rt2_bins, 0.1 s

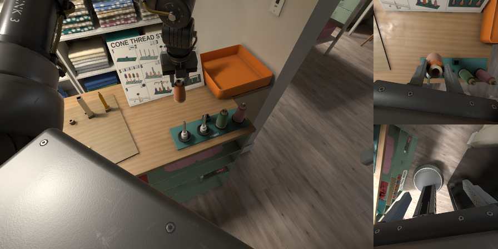R 362 -221 1269, 0 0 -100, 0 -100 0, 110. L 533 303 1100, 16 13 -98, 63 -78 0, 36. Base. Head 29 54. Camera 114 36 1525, 51 29 -81, 49 -87 0

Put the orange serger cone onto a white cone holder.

0 128 128 128 128 128 128 0 127 109 131 128 128 128 194 128 128 128 128 128
